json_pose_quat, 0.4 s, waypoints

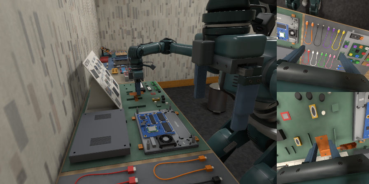R 459 -266 71, 0 1 -100, -2 100 1, 35. L 398 325 266, 0 0 -100, 0 100 0, 110. Base. Camera 570 576 407, -12 -92 -37, -99 15 -5
{"right": {"position": [0.459, -0.266, 0.071], "rotation": [0.000, 0.011, -1.000, -0.003], "gripper": 0.035}, "left": {"position": [0.398, 0.325, 0.266], "rotation": [0.000, 0.000, 1.000, 0.000], "gripper": 0.110}, "base": [0.000, 0.000, 0.000]}

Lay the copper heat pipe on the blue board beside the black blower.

{"right": {"position": [0.450, -0.113, 0.072], "rotation": [-0.003, 0.002, -1.000, -0.002], "gripper": 0.030}}
